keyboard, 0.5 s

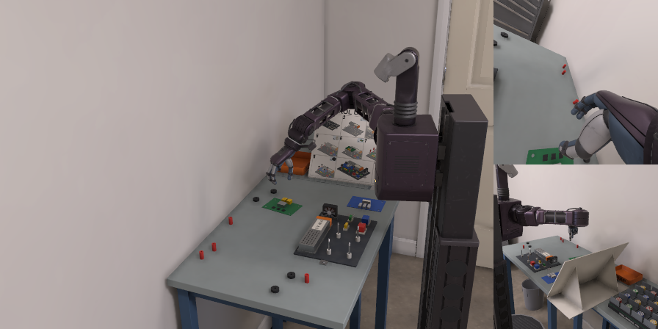R 79 842 1735, 1 100 0, -93 0 -37, 46, tips 13 10 104, 20 68 105, 6 69 105, -9 34 56, -18 33 50. Base. Camera 992, -2 41 91, 100 5 0

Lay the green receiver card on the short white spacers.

> d2 f59 w47 e40 index 0 1 0
